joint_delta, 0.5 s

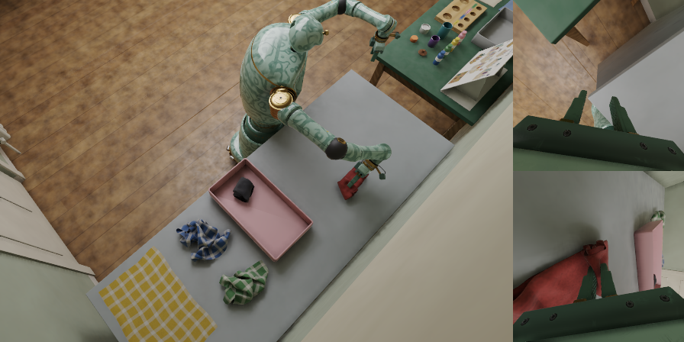R joints 109 39 -128 75 -141 132 -159, 495 -443 835, -45 -61 -65, -39 -53 76, 9. L joints 94 53 -71 97 132 -128 92, 536 305 930, -1 0 -100, 7 -100 0, 42. Torso joints 227. Base. Camera 157 -1112 2322, -8 40 -91, 98 19 0

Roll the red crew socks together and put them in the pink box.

R488489526498508476510496 B500500500
